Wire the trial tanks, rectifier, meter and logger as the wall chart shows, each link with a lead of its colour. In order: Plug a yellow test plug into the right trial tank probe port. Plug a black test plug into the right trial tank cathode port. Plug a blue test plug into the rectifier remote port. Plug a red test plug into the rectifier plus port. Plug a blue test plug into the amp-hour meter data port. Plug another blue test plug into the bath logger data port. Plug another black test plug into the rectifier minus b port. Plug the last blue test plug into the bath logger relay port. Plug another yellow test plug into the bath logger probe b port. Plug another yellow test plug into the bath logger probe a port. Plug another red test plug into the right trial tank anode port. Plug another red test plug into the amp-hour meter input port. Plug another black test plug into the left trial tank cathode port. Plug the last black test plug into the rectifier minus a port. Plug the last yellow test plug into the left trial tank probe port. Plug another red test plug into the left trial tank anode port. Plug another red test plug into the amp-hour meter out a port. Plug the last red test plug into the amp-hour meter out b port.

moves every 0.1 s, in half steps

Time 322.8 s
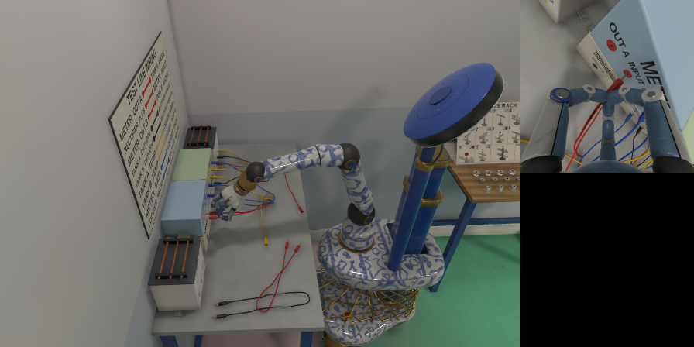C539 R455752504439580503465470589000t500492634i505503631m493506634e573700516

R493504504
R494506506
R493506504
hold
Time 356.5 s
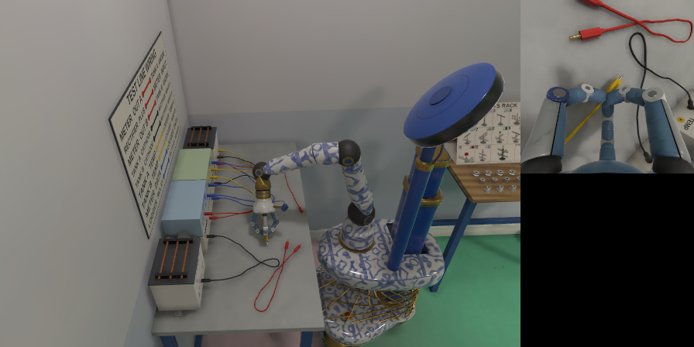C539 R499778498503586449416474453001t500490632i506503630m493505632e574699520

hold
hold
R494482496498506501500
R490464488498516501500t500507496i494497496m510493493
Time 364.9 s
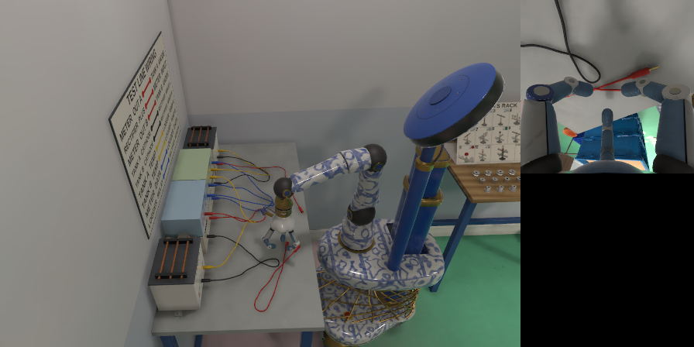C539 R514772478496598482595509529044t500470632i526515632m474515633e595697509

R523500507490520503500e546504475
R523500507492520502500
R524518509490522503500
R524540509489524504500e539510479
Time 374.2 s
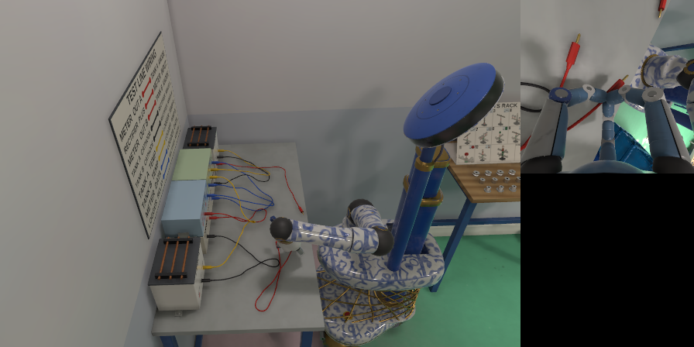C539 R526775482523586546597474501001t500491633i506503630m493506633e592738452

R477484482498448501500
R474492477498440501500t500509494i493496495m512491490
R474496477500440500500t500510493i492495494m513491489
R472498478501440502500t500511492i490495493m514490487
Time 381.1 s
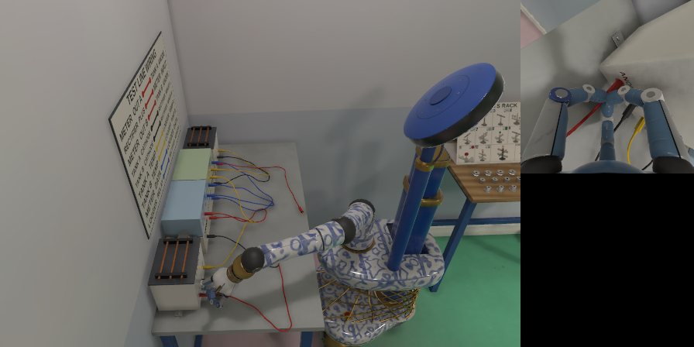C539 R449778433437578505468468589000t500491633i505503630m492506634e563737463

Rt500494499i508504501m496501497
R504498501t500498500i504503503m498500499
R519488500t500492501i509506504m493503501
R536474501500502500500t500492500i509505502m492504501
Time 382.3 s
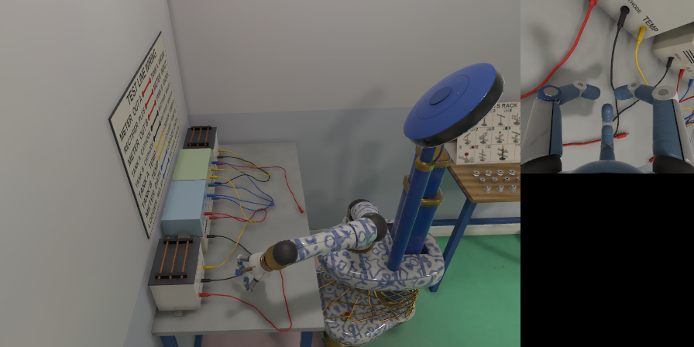C539 R483769448453581534520472594023t500480633i517510633m483510633e587730458

R569506551498560494500e512518486
R568506550496560495500e512512490
R569506551496562495500
R568510550496560495500
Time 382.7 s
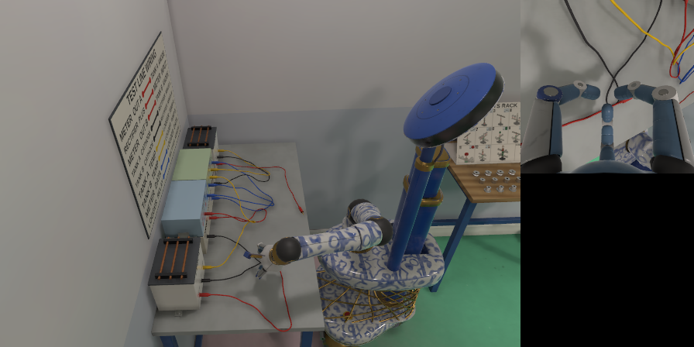C539 R497770458471584547554474580023t500480633i517510633m483510633e591732456

R558516549497552497500
R546522544497542497500
R529522533497528497500
R516518522499516498500
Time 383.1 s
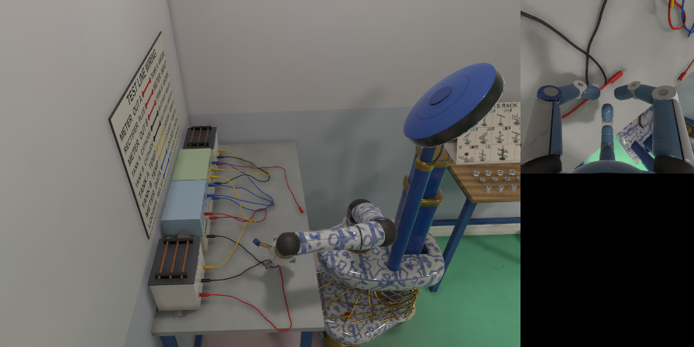C539 R510775469491586550579475556023t500480633i517510633m483510633e594732456

R506510511
R501504502
hold
hold
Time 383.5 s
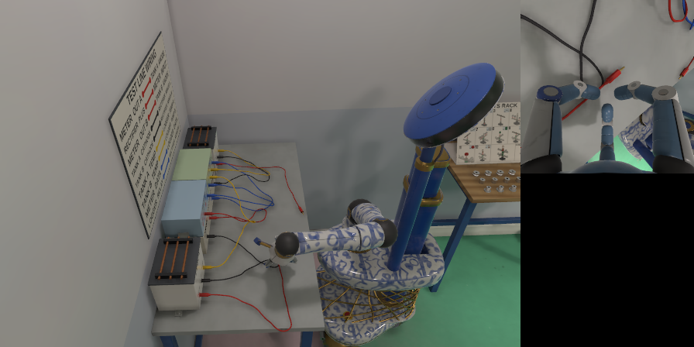C539 R510776470493586551580474554023t500480633i517510633m483510633e594733455

hold
R499504511496500499500
R497510522491500499500
R494514533489500499500
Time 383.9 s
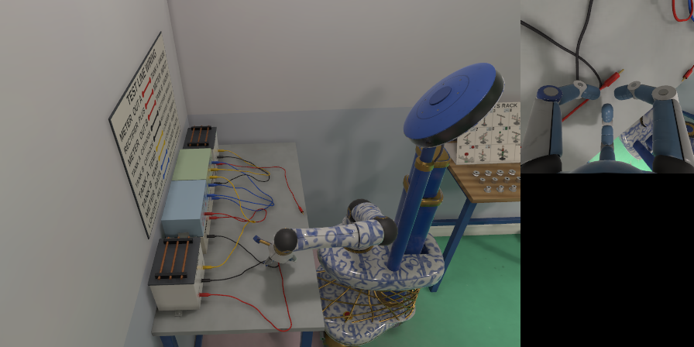C539 R510778473494588547580476555023t500480633i517510633m483510633e594732456

R493516538487498498500
R493520538485498499500
R494524535485498499500
R497526522
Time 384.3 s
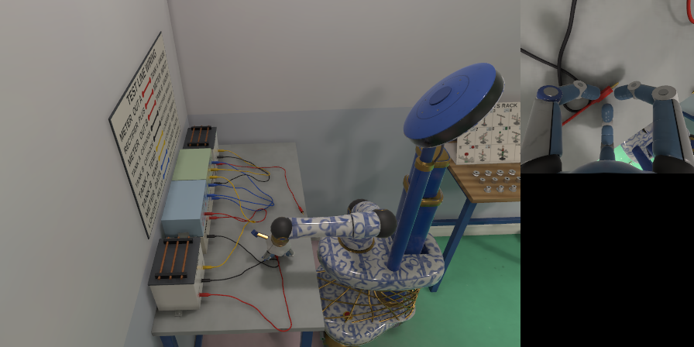C539 R509783481495593537579481558023t500480633i517510633m483510633e594727460

R497526509
R499516503
R501504502498500501500
hold
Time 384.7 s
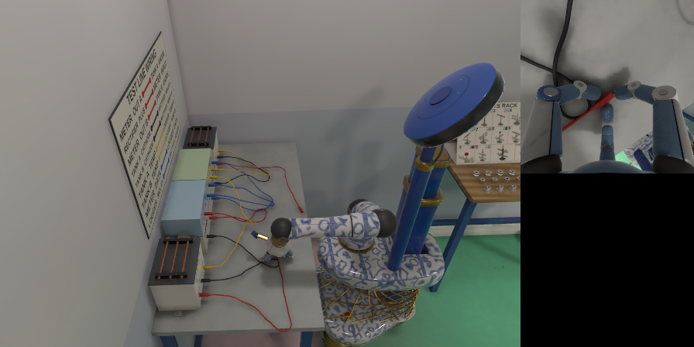C539 R508786481494593536579482559022t500481632i517510633m484510632e594727460

Rt500503501i498498500m502498501
Rt500505501i496497500m504497501
Rt500505500i496497500
Rt500505500i495497500m504497500
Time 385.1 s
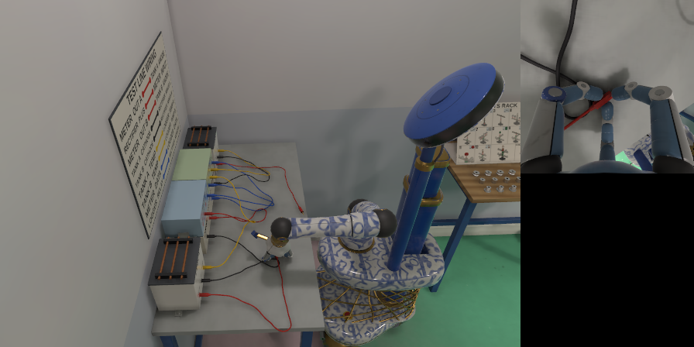C539 R508786481494593536579482559015t500484633i514508633m487508633e594726460

Rt500505500i500501500m505497500
Rt500500499i499500499m501499499
Rt500503497i495497497m504497497
Rt500505496i491495495m507495494
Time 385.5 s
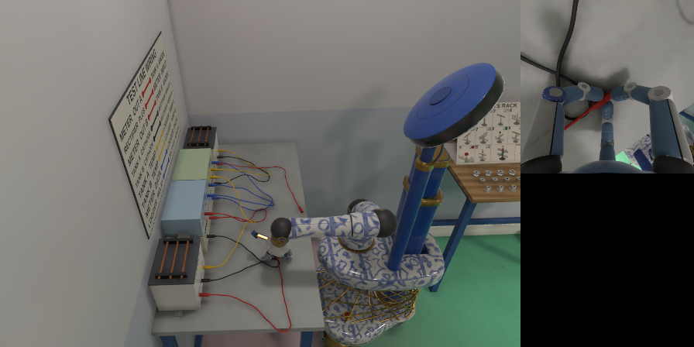C539 R508786482494593536579482559011t500485632i512507632m489507633e594727460

R500502500502500499500t500507496i490494494m509494494
R500504500
hold
hold
R501502502
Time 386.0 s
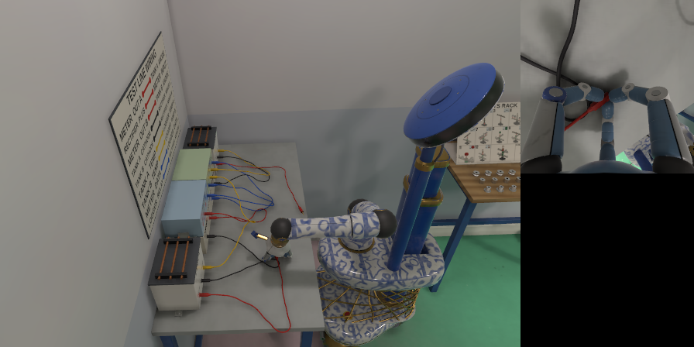C539 R508786482494593537579482559009t500486632i510506631m490507632e594727460

R502494508502498499500
R500484515502496499500
R500482527500492500500t500506497i495497497m507495495
R500488538500488500500t500505498i497498499m506496496
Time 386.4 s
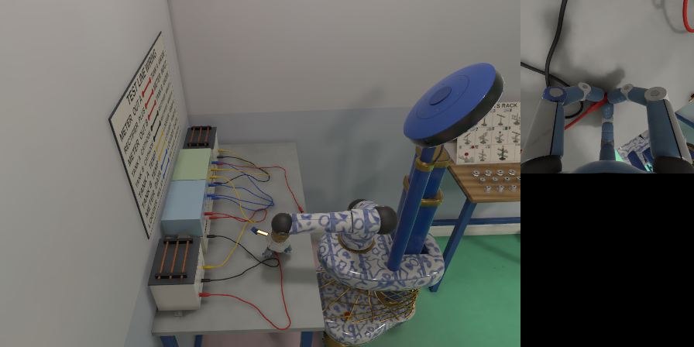C539 R508783486492593536576482562008t500486633i509505631m490507633e595725462

R499498542500486500500i497498498
R496506539500488500500
R499512530502490499500i496498498
R500516519t500504497i497498498m505496496
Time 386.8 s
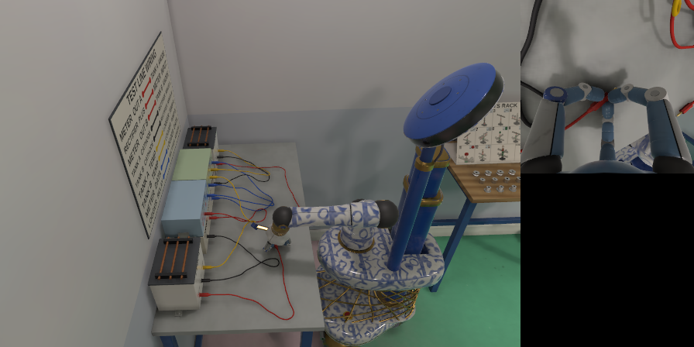C539 R508785494490593536570481569008t500486633i509505631m490507633e596721465

R501510508500498500500t500501499i499499499m502499499
Rt500499500i501500500m499500500
Rt500498500i502501501m499501500
Rt500498500i503501501m498501500
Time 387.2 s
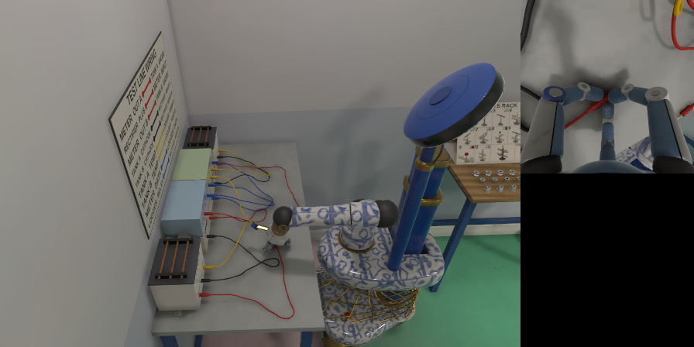C539 R508786494489593536570481569010t500485633i510505631m489508633e596721465

R500502500t500497500i503502501m497501500
Rt500495500i506503501m494503500
Rt500494500i505503501m494502500
Rm494502500
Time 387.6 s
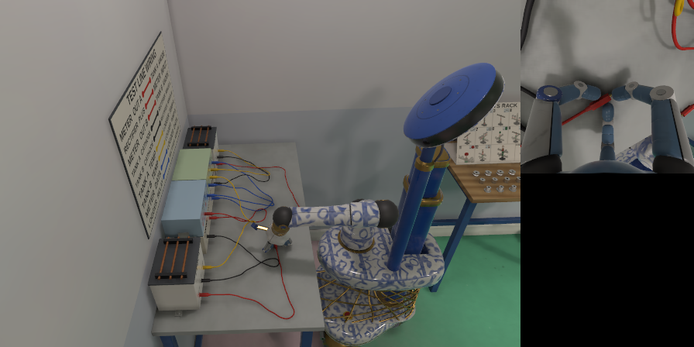C539 R508786494490593536570481569021t500480632i515508632m484510632e595721465

Rt500496501i502502501m495501500
Rt500498501
R500500500
R500496500i501500500m498500501
R500486500t500501500i500500499
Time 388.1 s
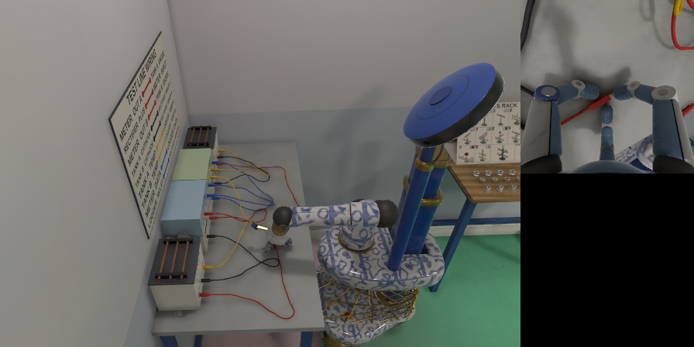C539 R508786494490593536570481569026t500478633i516510633m481511632e596721465

R501476497503500501500t500504499i497498498m503498499
R506470479509500503500t500506497i494496496m507497496
R512468458516500503500t500501500i500500501m501500500
R513472450518500505500i503502502m500501501
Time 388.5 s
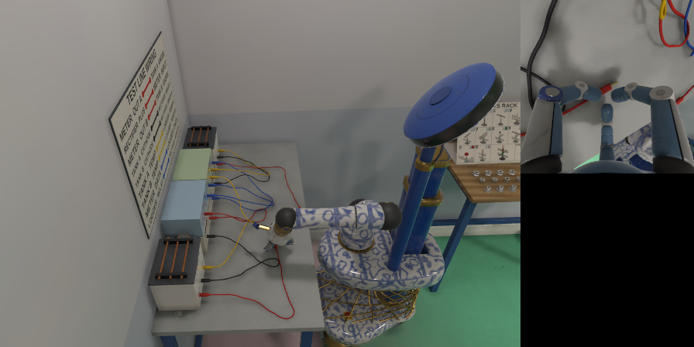C539 R509779490488590542570478568017t500483631i513507630m485509630e599723463

R513480454518500505500
R508490472511500503500m500500501
hold
hold
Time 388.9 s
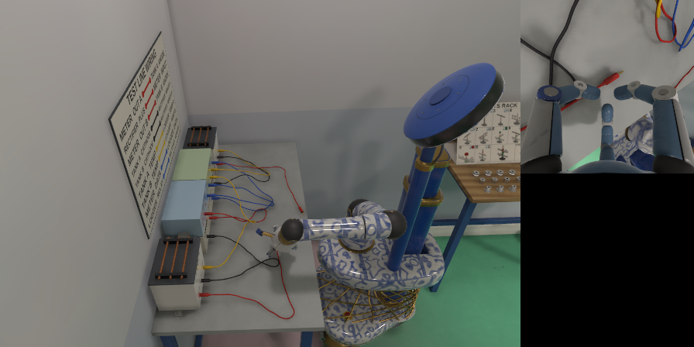C539 R511776483485586549571474566023t500481632i517510632m483510632e601727459

hold
hold
R495506504500506500500
R490512507500512500500
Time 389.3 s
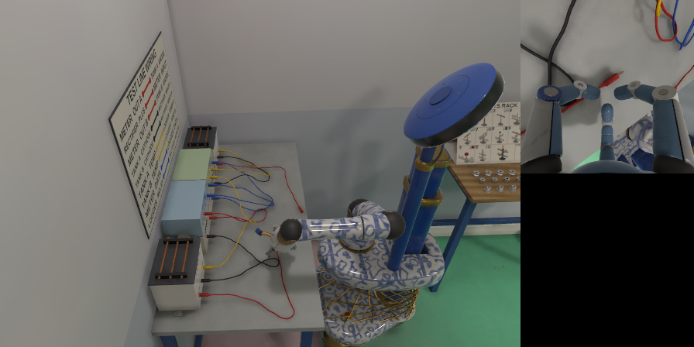C539 R510777484487586550573474563022t500481632i517510632m483510632e600728459

R485522511500516500500
R484526516500518500500
R492526513500512500500
R501522510500506500500
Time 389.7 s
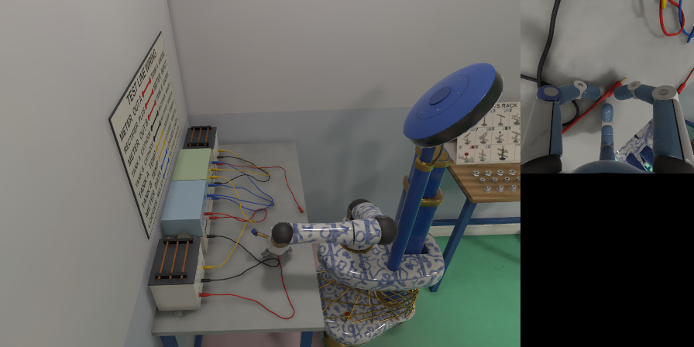C539 R508783487493586551579474555022t500481632i517510632m483510632e594731457

R502512506
hold
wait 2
R502502499
R503504501
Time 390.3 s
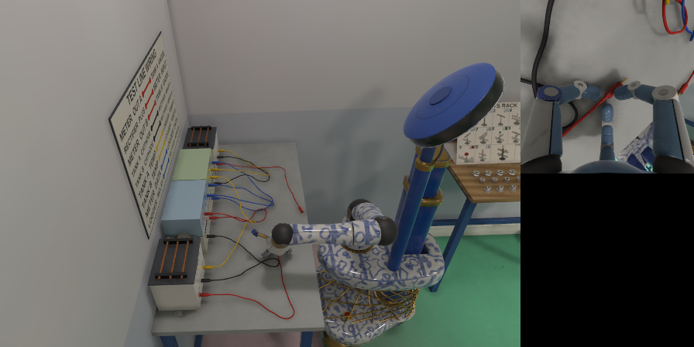C539 R508784487493586551579474555022t500481632i517510632m483510632e594732456

R503506501
R503506501
R503506501
R503506503
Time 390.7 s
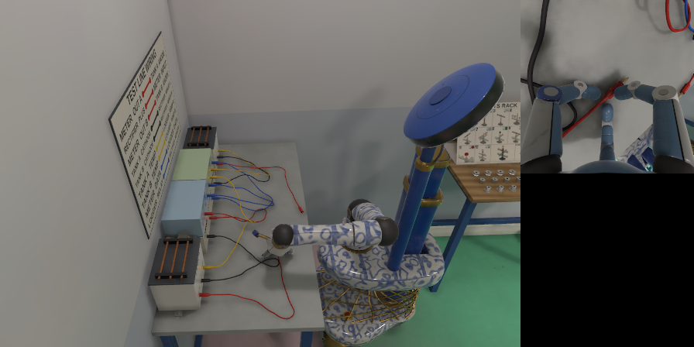C539 R509785487493586551579474555022t500481632i517510632m484509632e595732456

R500500500
hold
R498500501t500500501m499501501
hold
hold
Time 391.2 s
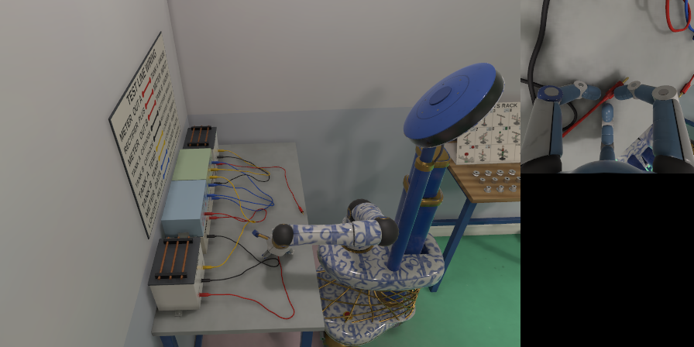C539 R509785487493586551579474555022t500481633i517510632m484510633e595732456

hold
Rt500503500i497498500m502498500
Rt500505500i496497500m504497500
hold
Rt500504500i496498500m504497500
Rt500504500i500501500m504497500
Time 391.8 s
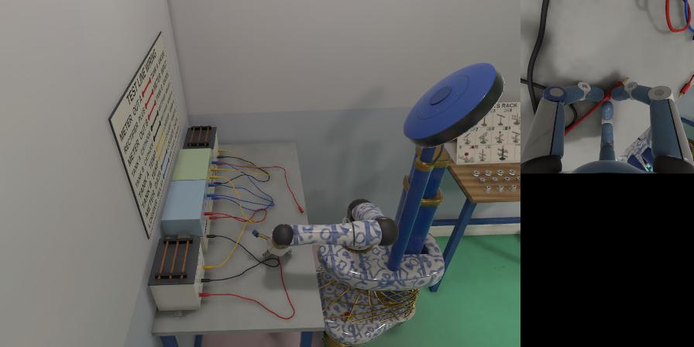C539 R509785487493586551579474555013t500486633i513507633m488507633e595732456

Rt500504500i500501500m504498500
Rt500504500m505498500
Rt500505500m505498500
Rt500500499i499499499m501499499
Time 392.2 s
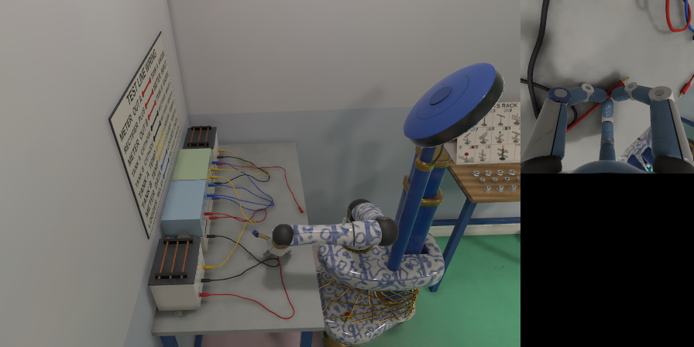C539 R509785487493586551579474555007t500491633i513508633m492506634e595732456

Rt500504497i494496497m505496495
Rt500505496i492495496m507495494
R500502500t500506496m508495494
Rt500507496i494496497
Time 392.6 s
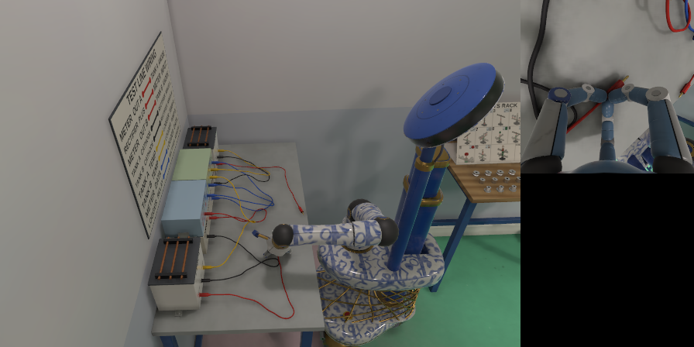C539 R509785487493586551579474555004t500490633i509505630m492506633e595732456

R500504500m509494493
R501504502t500507495i496498497m509493492
R501502502t500507495i495497497m510492492
R501498502t500508495m511492491
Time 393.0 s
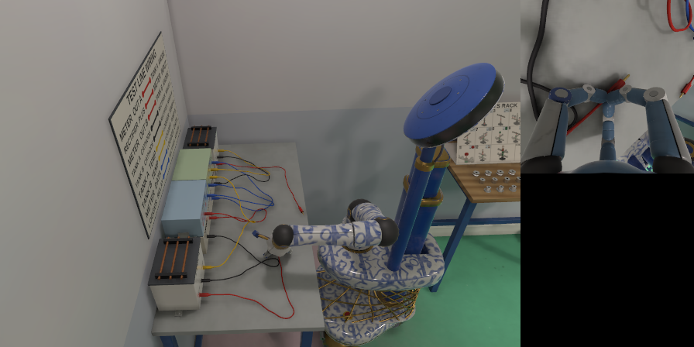C539 R509786487493586551579474555001t500492632i507504629m493506633e595732456

R500492500i494497497m511491491
R500486500t500507495i496498498m510492492
R501478502t500506496i497498498m508493493
R501474502
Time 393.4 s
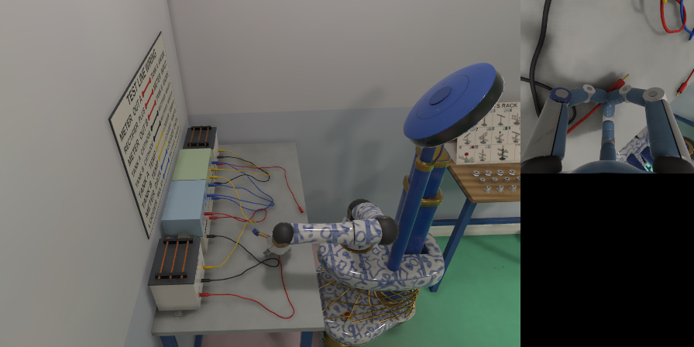C539 R509784487493586551579474555001t500492633i506504629m493506633e595731457

R500474500i497498498
R500478500
R500486500
hold
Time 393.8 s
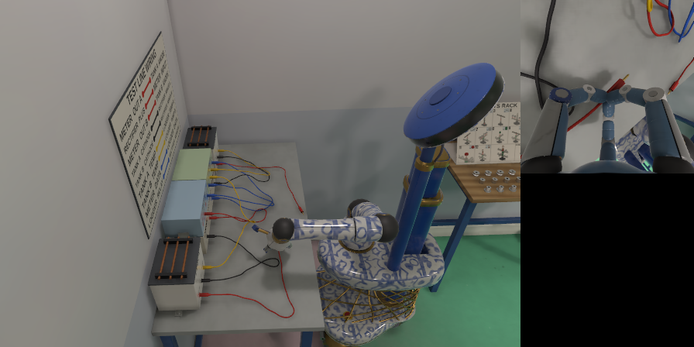C539 R509778487493586551579474555001t500492633i506504629m493506633e595729458

hold
R498498501
R492482502500494500500t500508495i495497497m510492492
R484466503501484502500t500508494i495497496m511491491
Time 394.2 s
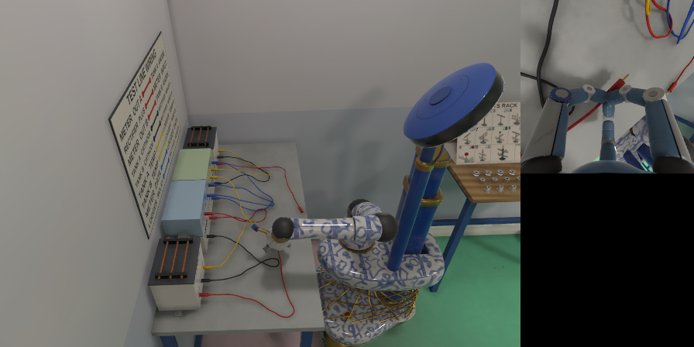C539 R508777488493586551579474555001t500492633i506504629m493506633e595729458

R466454505501466502500
R449450506502448499500t500509494i494497496
R442452510503440501500i494496496m512491490
R440456509501438502500t500510492i492496494m513490488
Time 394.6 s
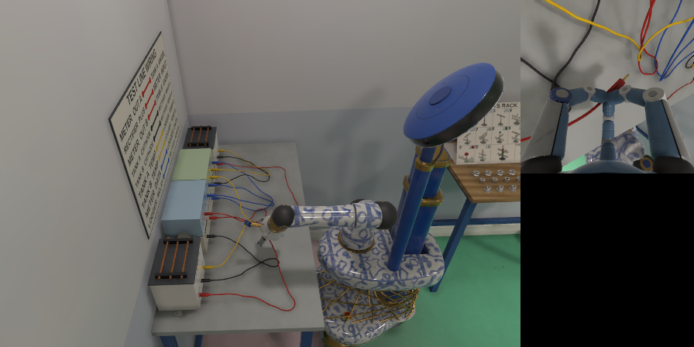C539 R498766489475585546554474580001t500492633i506504630m493507634e595720465

R437460507501438502500t500511492i491495493m515489487
R438460509503438503500t500512491i490494492m515489486
R440462509501438504500
R437464507501436502500
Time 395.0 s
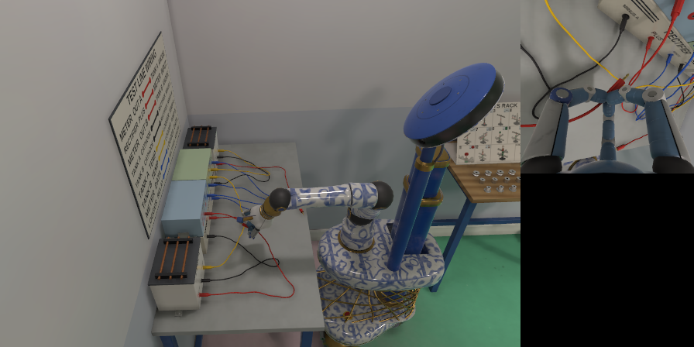C539 R483758490456585529512473596000t500492633i506504630m493507634e592710478

R433472509501436502500
R431482507499440504500
R427490507499454504500
R428498504499468503500
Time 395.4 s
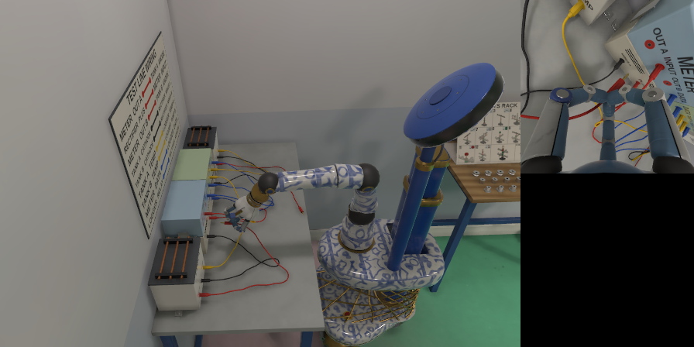C539 R468753491447584509472473592000t500492633i506504630m493507634e582704492

R444504501499482503500
R465504501
R483502499
Rt500509494i494496496m511490490
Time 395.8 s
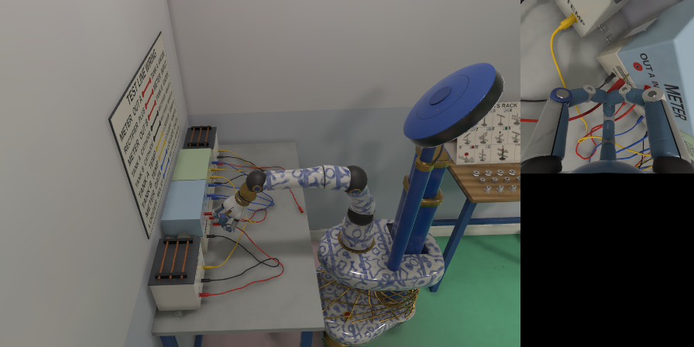C539 R459754491446584504465473590000t500492633i506504630m493507634e574706492

hold
hold
hold
R492496501499500498500
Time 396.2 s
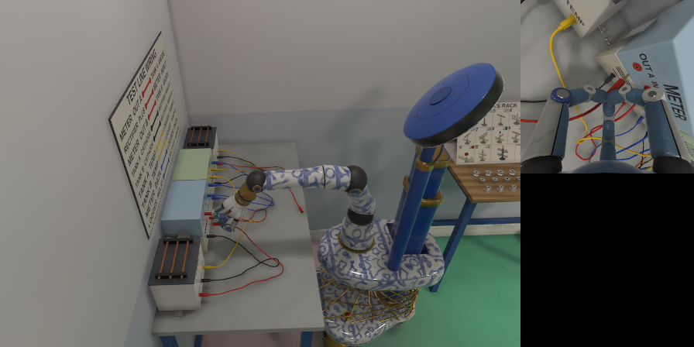C539 R459754491445584504465473590000t500492633i506504630m493507634e574706492

R485494500
R485496499
R487496500501500497500
R487496500
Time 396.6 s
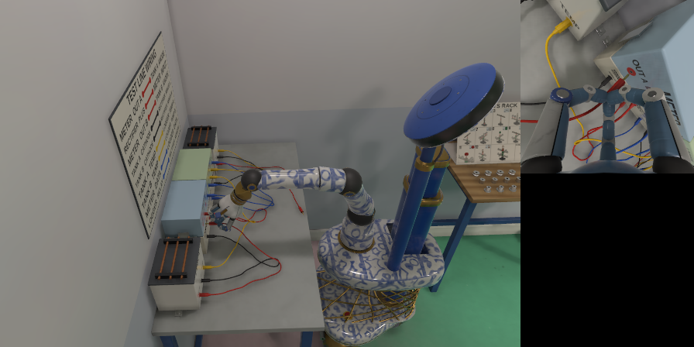C539 R455753491447585505465473590000t500492633i506504630m493507634e570708491

R491498499
R494502502
R494506506
R494508506
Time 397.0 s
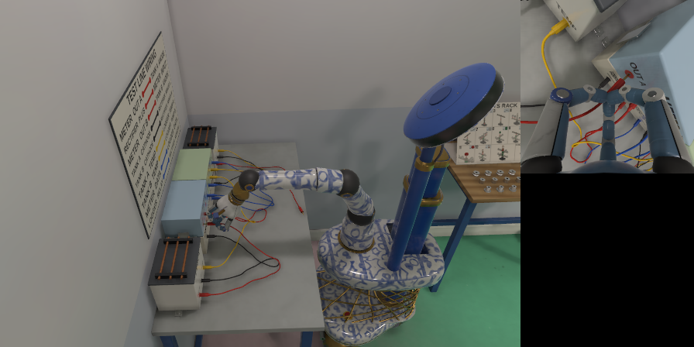C539 R454753491447585505465473590000t500492633i506504630m493507634e568709491

R494506506
R494502502
R494498500500502500500m512490490
Ri493496495m512490489
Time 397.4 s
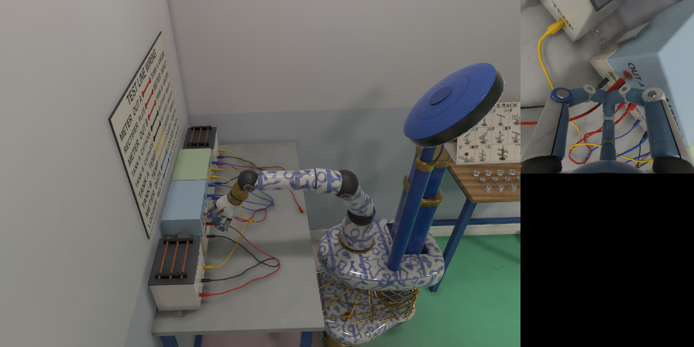C539 R453754492447585505465473590000t500492633i506503630m493507634e567710491

R497500499t500511492i492495493m514489487
Rt500512491i490495492m515488486
Ri490494492
hold
R494500500500500506500
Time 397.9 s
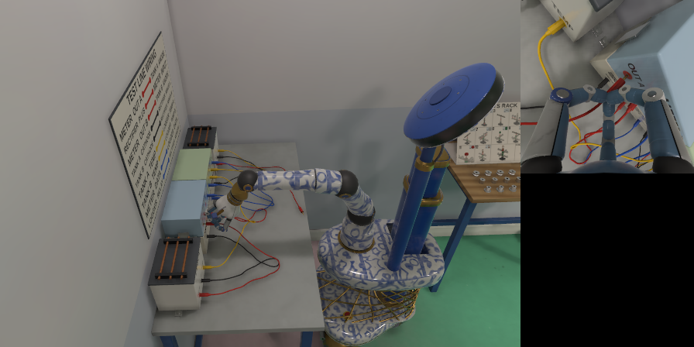C539 R453754492447585505466473590000t500492633i506503630m493507634e567710491

R492500501499500511500
R490498501500500513500
R490498501502500512500
R489498499502500512500
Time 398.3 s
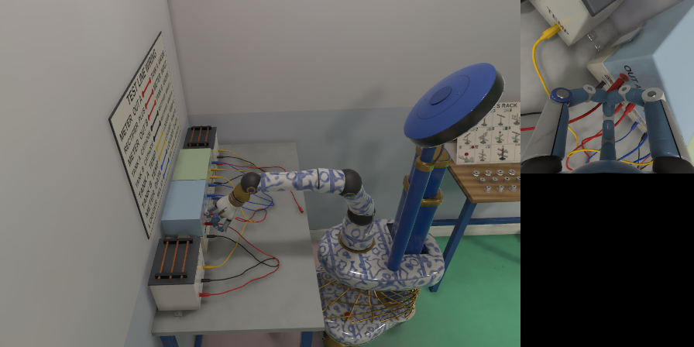C539 R452753492440580505468470590000t500492633i506503630m493507634e570708490

R485500500501500508500
R484500501
R484500501501500502500
R484502501
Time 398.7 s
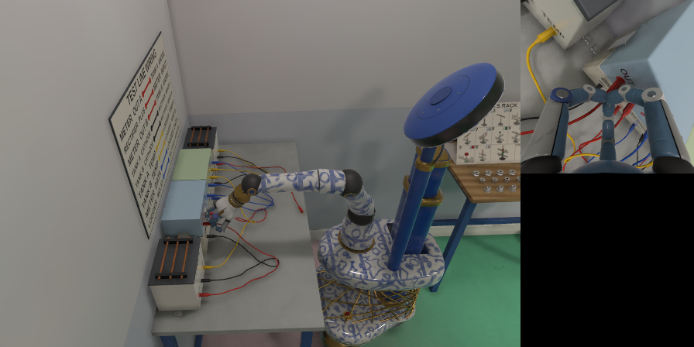C539 R450753492438578505469469590000t500492633i506503630m493506634e570709490

R484500501
hold
hold
R490502503m516489486
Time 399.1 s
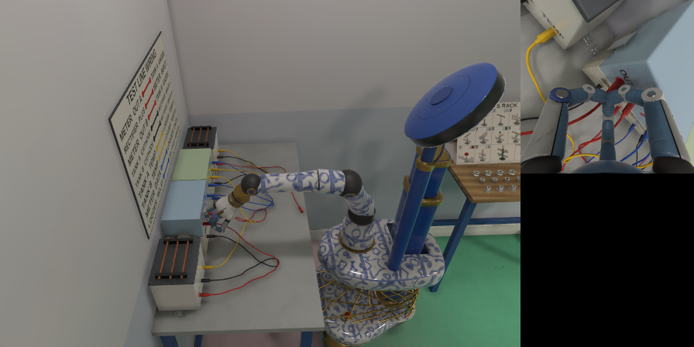C539 R450753492438578505469469590000t500491633i506503630m493506634e569709490

R496502501t500508494i495497495m511492490
R498502501t500498498i503502500m500498496
R501500502t500498499i503502502m499499498
R515490501t500492500i508505503m493502499
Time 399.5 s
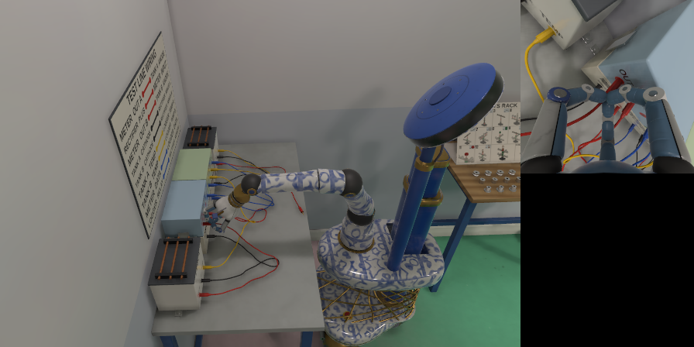C539 R450753492437578505469469590002t500490632i507503630m493506633e570708490

R536476501t500488501i509506503m489505500
R563458507500494500500t500491500i508505501
R585456515501484497500t500497500m495503501e580456559
R587476535501470496500i502501500m499500501
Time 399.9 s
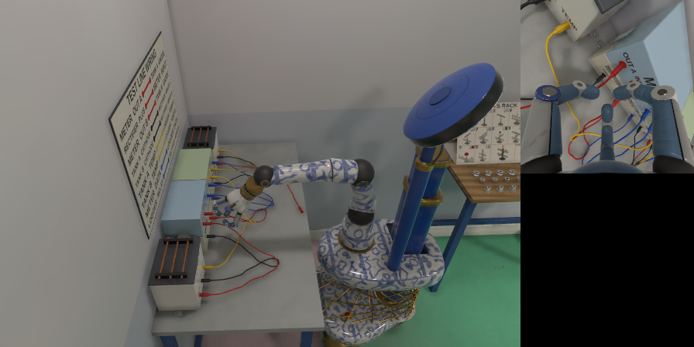C539 R460747493437577503466469588023t500479633i516509632m483510632e583701498

R579504550501456491500
R565524553501452491500
R554528546501456491500
R555522547502456493500
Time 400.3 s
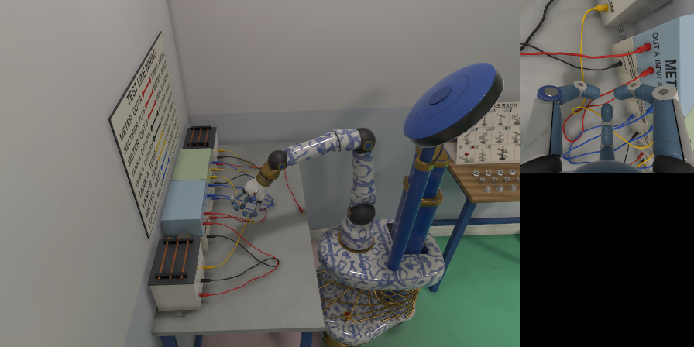C539 R477749503443580482435470570023t500480633i517510632m483509633e590696538

R565524551503450495500
R569528558502446493500
R569530558504444492500
R569530558504444494500
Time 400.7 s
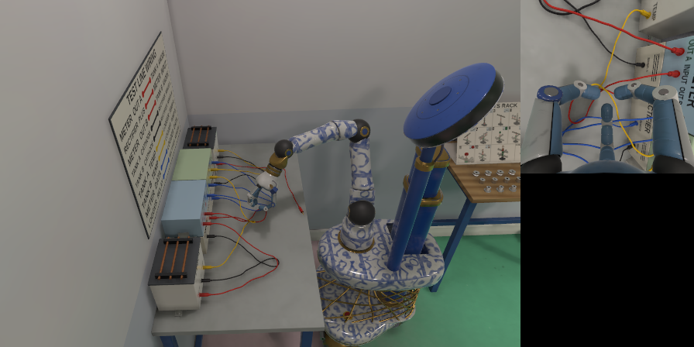C539 R492755514456582464412471538023t500480633i517510632m483509633e595706567

R571530559503444495500
R571530557504444494500
R571530557504442494500e501568575
R571530559504442494500e499570568
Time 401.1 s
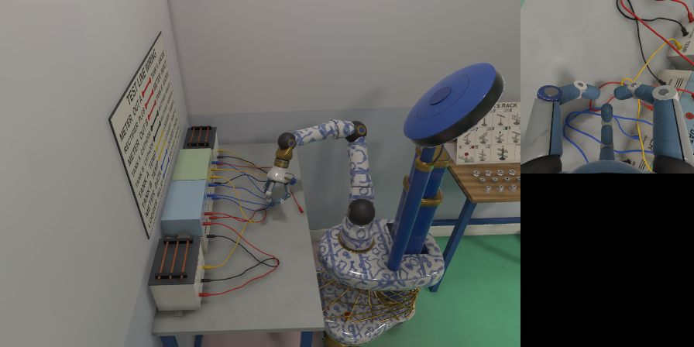C539 R507761525473584453404471503023t500480633i517510632m483509633e598721587

R569530560504444494500
R571528557505444496500
R571528557503442497500
R568532554503444497500e500556534
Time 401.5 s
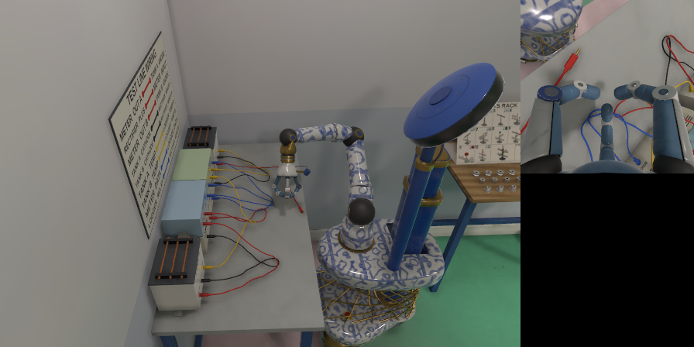C539 R525768540498585448414472457023t500480633i517510632m483509633e600735598

R560534542503452497500e502546525
R548534527501464496500e509520510
R531528511501478496500e510498499
R517520501501488497500e507492496
